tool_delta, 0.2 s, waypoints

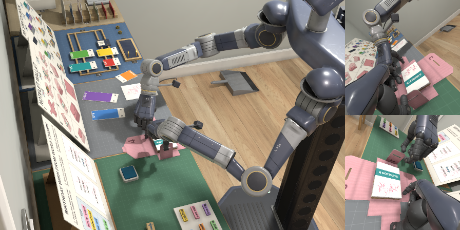R -30 1239 1327, 0 100 1, -16 1 -99, 50, tips 15 3 125, 15 91 125, 6 44 75, -10 40 66, -22 39 60. L 23 1190 1205, -4 99 12, 32 13 -94, 16, tips 16 -26 105, 17 -70 108, 6 -43 75, -10 -40 66, -21 -39 60. Base. Camera 2055, 3 66 75, 100 -5 0

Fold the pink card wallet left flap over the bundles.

R501500505502500501501t500501499i500502500m500500500r500500500l500500500 L499493502500500500501t500501500i500499500m500500500r500500500l500500500 B501500500
